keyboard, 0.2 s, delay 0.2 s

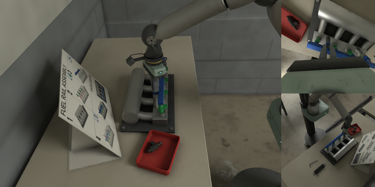R 12 583 747, 0 100 0, -35 0 93, 9. Camera 729, -5 63 77, 100 8 0

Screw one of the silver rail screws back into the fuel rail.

> w1 z15
